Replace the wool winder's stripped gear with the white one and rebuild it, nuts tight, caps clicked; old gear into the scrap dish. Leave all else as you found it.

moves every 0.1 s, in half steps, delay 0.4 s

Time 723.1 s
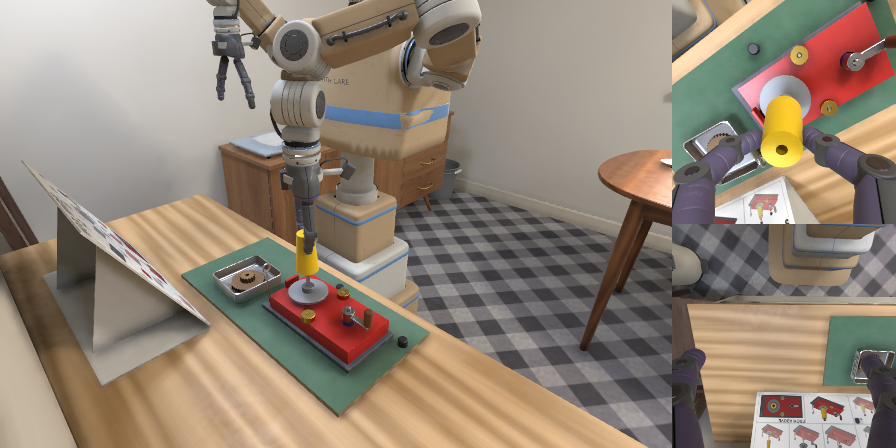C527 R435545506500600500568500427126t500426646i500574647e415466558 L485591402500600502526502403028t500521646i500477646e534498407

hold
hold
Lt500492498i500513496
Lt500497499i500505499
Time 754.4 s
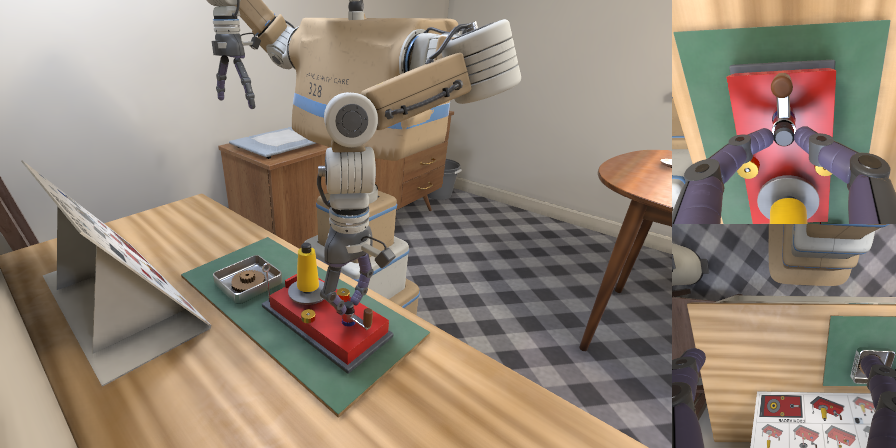C527 R435545506500600500568500427126t500426646i500574647e415466558 L503606384500600500429500430019t500518646i500483646e549513400

Li500498500
L501494503
L501484503
L501470505
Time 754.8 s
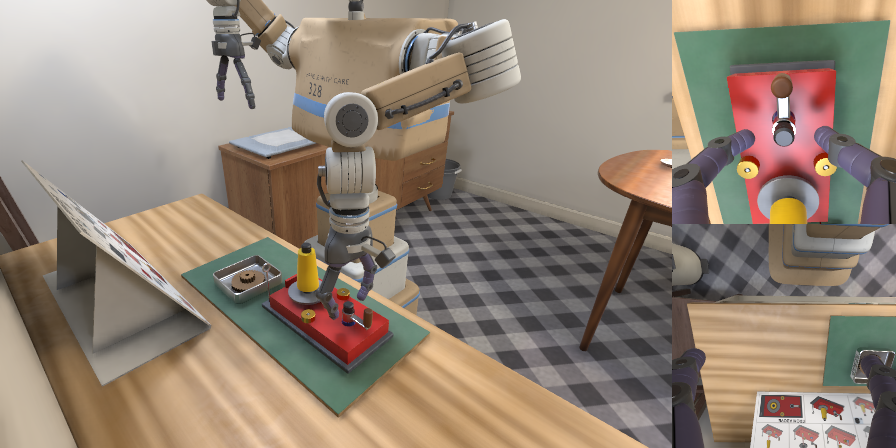C527 R435545506500600500568500427126t500426646i500574647e415466558 L503606384500600500429500430051t500534646i500467646e549514400

L507444516
L515420525e522450506
L520408536e528432512
L524408541500498500500e529430518
L526410542e530434520
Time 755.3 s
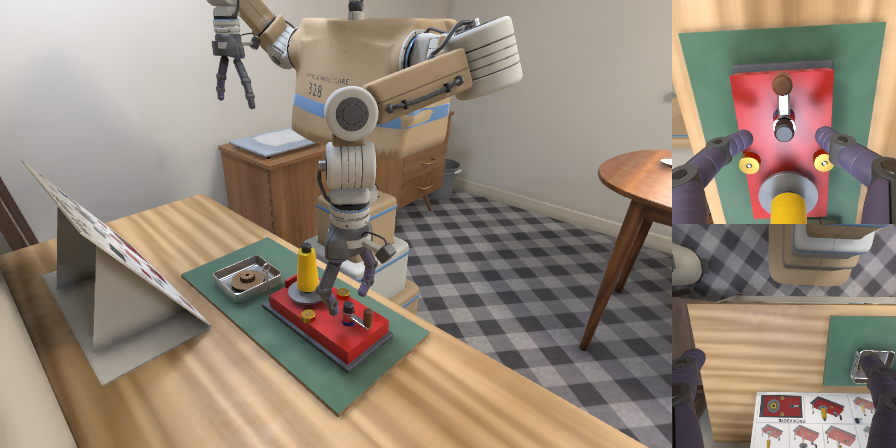C527 R435545506500600500568500427126t500426646i500574647e415466558 L504602384500600500429500430052t500534646i500466646e551510400

L523414542e526440523
L520428536e519450523
L518446528e514460520
L508470517
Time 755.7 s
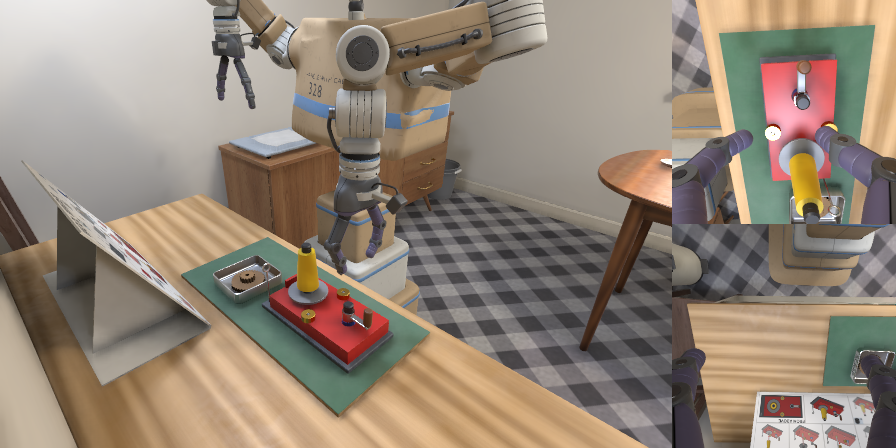C527 R435545506500600500568500427126t500426646i500574647e415466558 L508583392499600499429499429052t500534646i500466646e560496404

hold
hold
hold
hold
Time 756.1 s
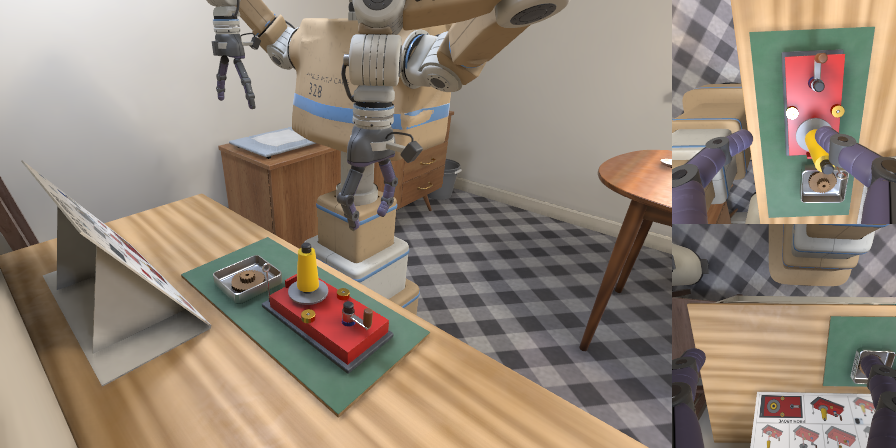C527 R435545506500600500568500427126t500426646i500574647e415466558 L512570398499600499429499429052t500534646i500466646e564487408

hold
hold
hold
hold
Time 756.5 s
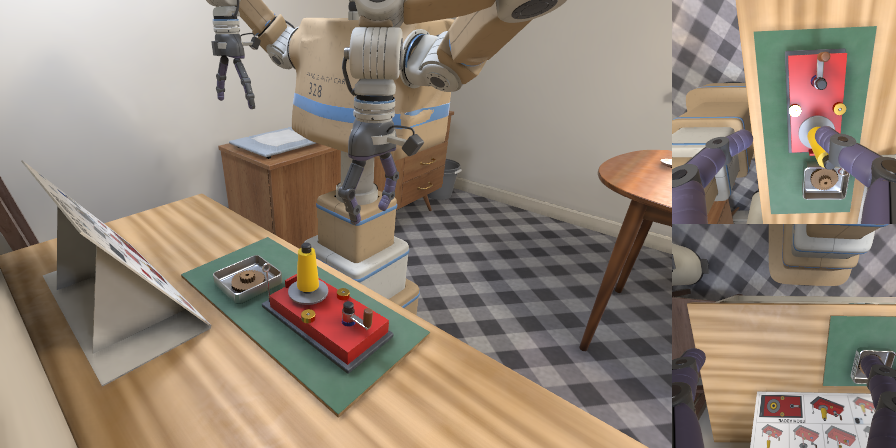C527 R435545506500600500568500427126t500426646i500574647e415466558 L512570398500600500429500429052t500534646i500466646e564487408

hold
hold
hold
hold
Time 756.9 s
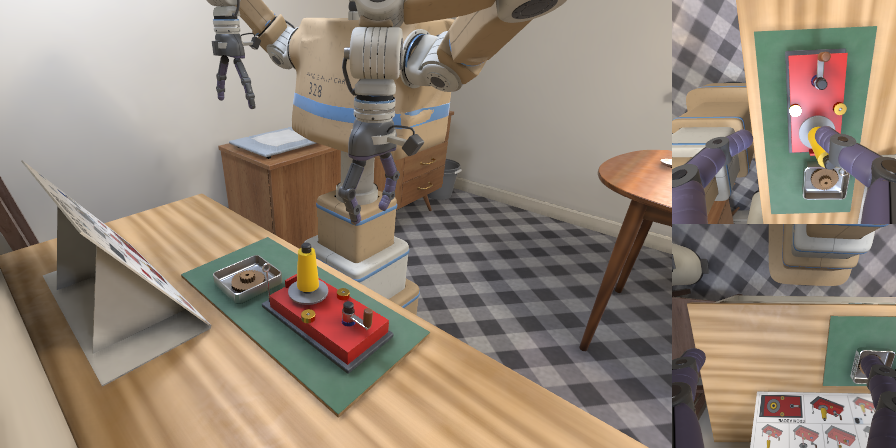C527 R435545506500600500568500427126t500426646i500574647e415466558 L512570398500600500429500429052t500534646i500466646e564487408

hold
hold
hold
hold
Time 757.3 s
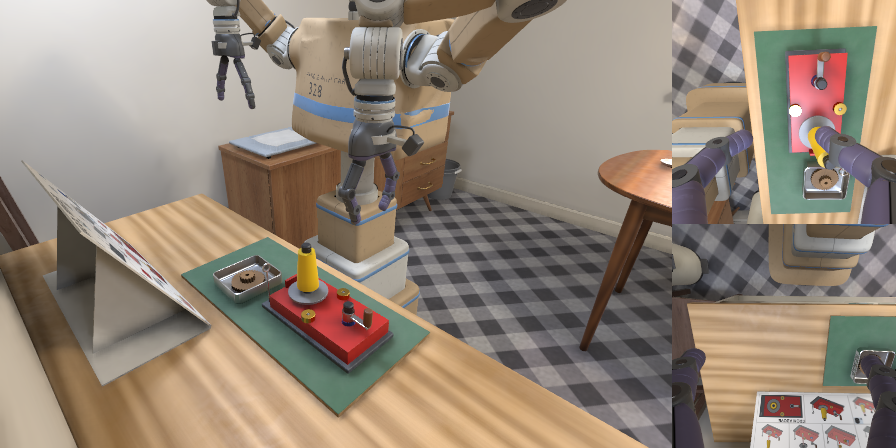C527 R435545506500600500568500427126t500426646i500574647e415466558 L512570398500600500429500429052t500534646i500466646e564487408

done
